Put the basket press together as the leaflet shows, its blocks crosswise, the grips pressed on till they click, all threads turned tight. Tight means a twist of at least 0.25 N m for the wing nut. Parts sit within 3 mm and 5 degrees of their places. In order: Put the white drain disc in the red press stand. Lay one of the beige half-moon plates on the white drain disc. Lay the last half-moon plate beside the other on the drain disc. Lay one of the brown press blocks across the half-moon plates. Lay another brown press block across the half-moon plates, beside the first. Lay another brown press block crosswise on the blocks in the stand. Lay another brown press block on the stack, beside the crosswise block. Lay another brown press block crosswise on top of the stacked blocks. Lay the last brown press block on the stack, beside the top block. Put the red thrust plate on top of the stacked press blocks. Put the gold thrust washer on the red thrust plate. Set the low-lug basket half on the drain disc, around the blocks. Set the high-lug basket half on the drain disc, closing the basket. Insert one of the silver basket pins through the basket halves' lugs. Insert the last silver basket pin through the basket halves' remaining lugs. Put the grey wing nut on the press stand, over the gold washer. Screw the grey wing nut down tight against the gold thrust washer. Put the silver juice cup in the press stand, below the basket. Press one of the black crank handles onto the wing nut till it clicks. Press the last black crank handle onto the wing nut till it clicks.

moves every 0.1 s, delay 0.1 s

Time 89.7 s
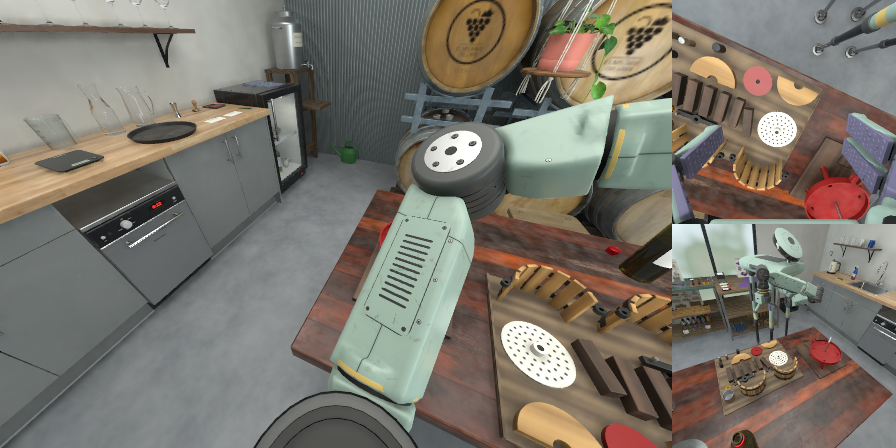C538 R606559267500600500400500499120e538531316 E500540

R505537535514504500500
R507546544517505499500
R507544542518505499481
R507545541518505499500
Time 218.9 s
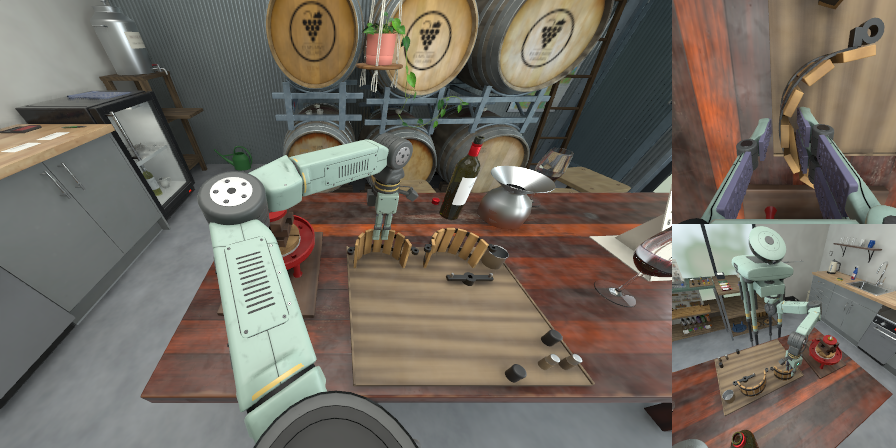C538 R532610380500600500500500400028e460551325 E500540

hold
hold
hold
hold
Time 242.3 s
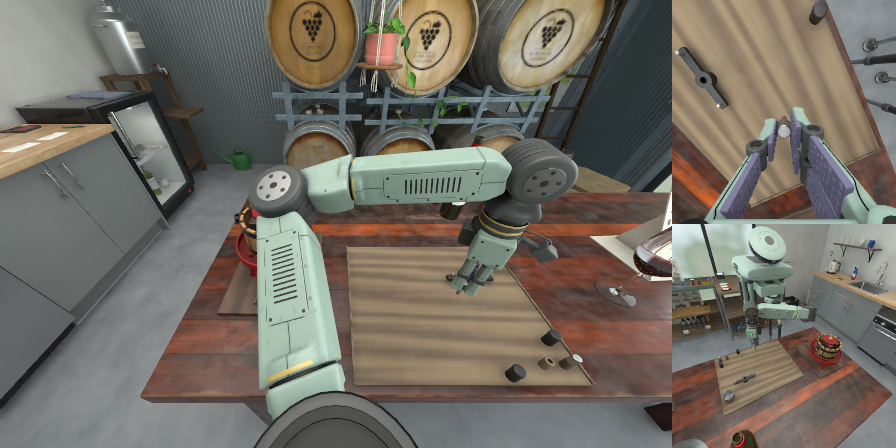C538 R563593324501600500446501416014e478552332 E500540

R445486531500519501500e449493476
R447487530500518501500e454495475
R447486531500518501500e459493473
R447486530500518500500e464495473
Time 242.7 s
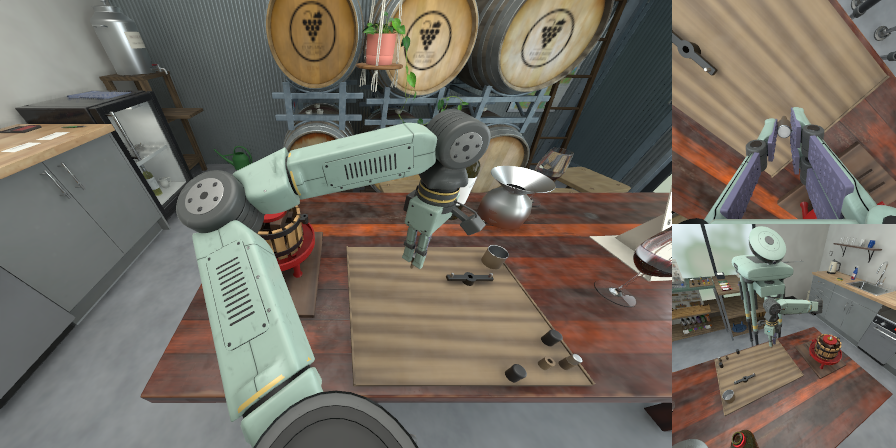C538 R540587336501600500425500434014e456549322 E500540

R447486530501518500500e467491471
R446486531501519500500e472493473
R447486531501519501500e477491474
R446487531500519501500e482496479
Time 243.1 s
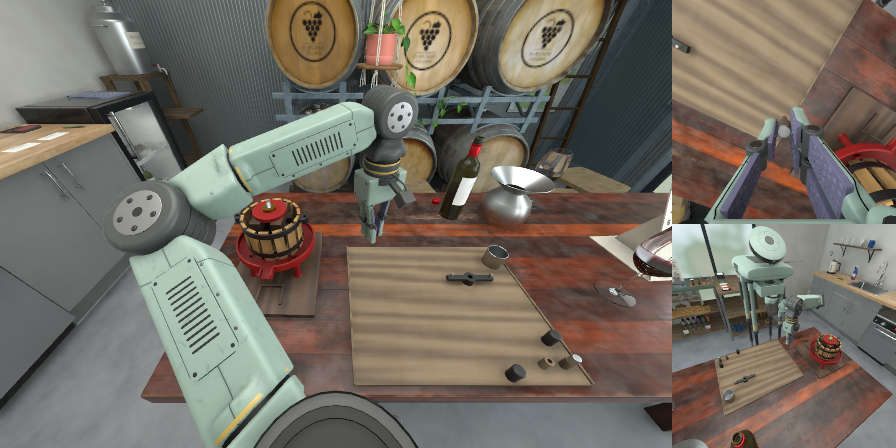C538 R517581349501600500410501456014e442547310 E500540

R447487530500518501500e486494481
R447486530501518501500e489493483
R447486530501519501500e492497489
R453488527501517501500e495501495
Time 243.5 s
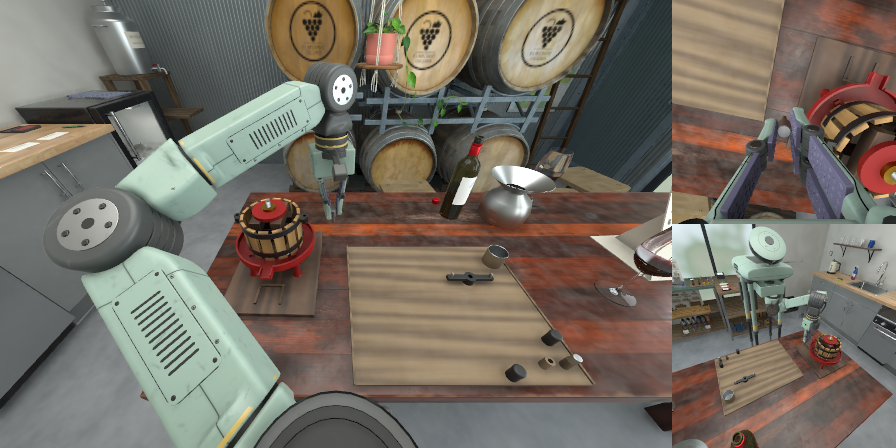C538 R495574362501600500402501482014e435544302 E500540

R460491524501514500500e498492493
R472493517501510501500e501489494
R481494511501507501500e501494497
R492498506
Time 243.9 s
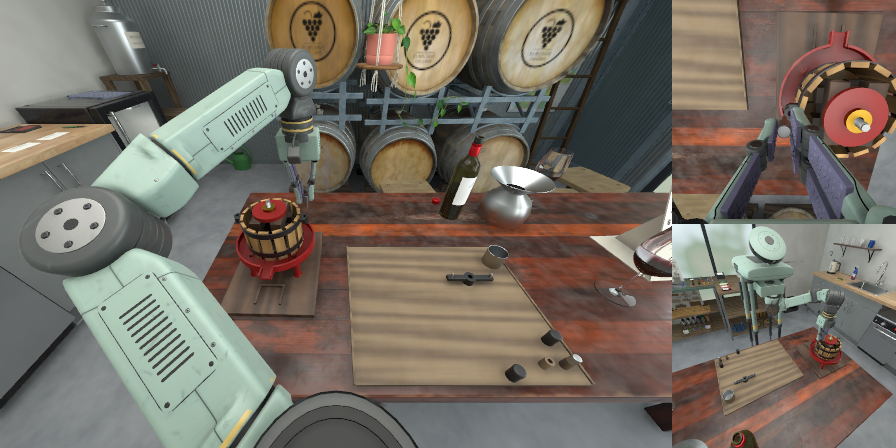C538 R479571370501600500400501500014e434542299 E500540

R498500502
hold
hold
R500509500
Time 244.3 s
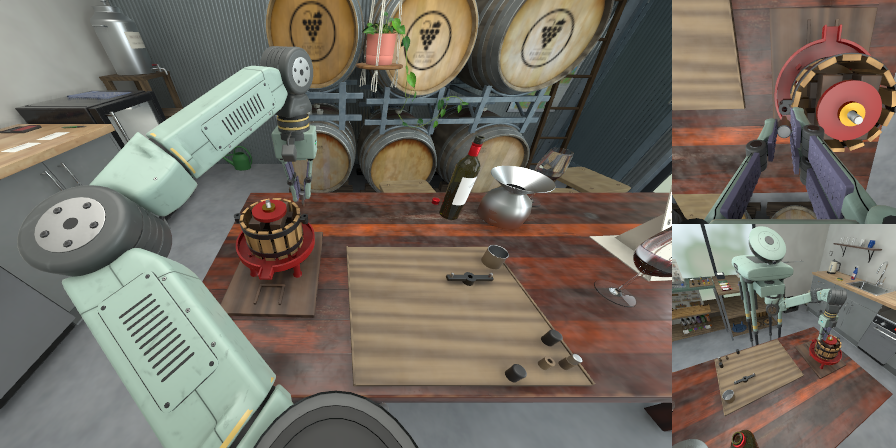C538 R478570371500600500400500502014e434542299 E500540

R499518499499500500500
R499518499
R500511500
hold
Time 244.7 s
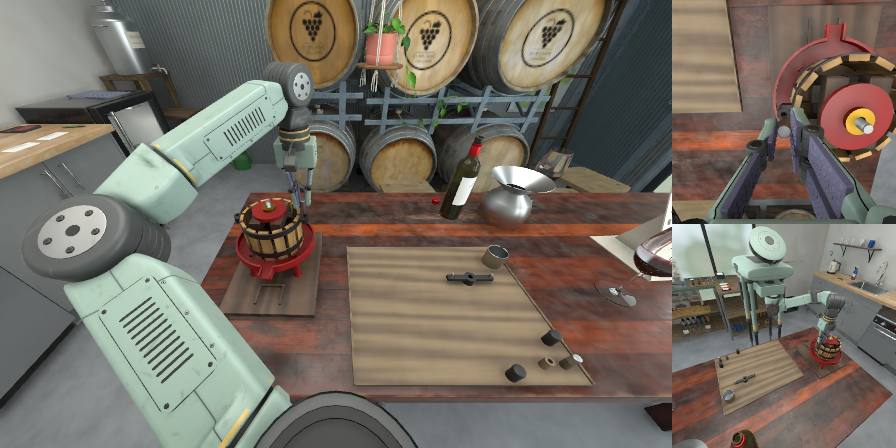C539 R478576371500600499400500502014e432545299 E500540

R500501500
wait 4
R500501500
R500503500
R500505500
